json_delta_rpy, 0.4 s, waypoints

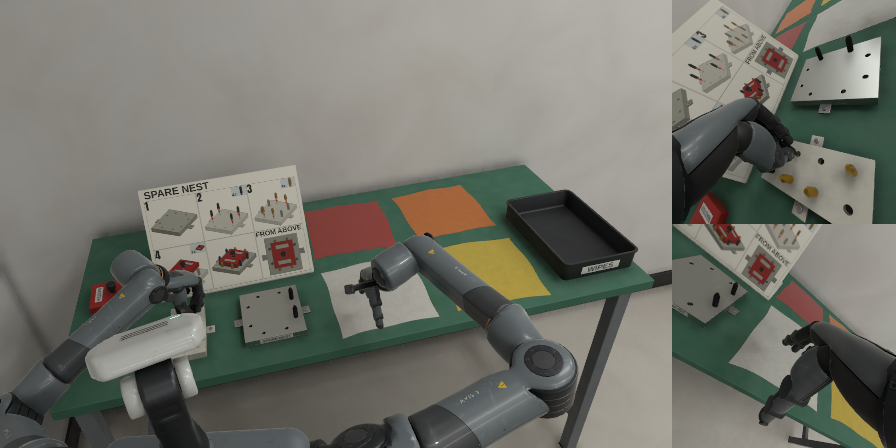R 571 -265 921, 0 0 -100, 99 17 0, 96, tips 17 -13 122, 29 106 123, 6 107 125, -18 107 121. L 633 175 883, 0 0 -100, -84 54 0, 1, tips 17 -37 123, 24 -57 125, 6 -52 124, -13 -42 57. Base. Camera -315 -205 1778, 82 1 -58, -3 -100 -6

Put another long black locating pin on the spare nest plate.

{"right": {"position": {"x": -0.1, "y": -0.1, "z": 0.0}}, "left": {"position": {"x": 0.3, "y": -0.8, "z": 36.3}, "grip": 0.00, "thumb": {"thumb_x": 2.2, "thumb_y": -14.9, "thumb_z": -5.2}, "index": {"index_x": -0.9, "index_y": 11.5, "index_z": -4.3}, "middle": {"middle_x": 0.0, "middle_y": 4.7, "middle_z": -2.9}, "ring": {"ring_x": 0.2, "ring_y": 0.7, "ring_z": 0.6}}}
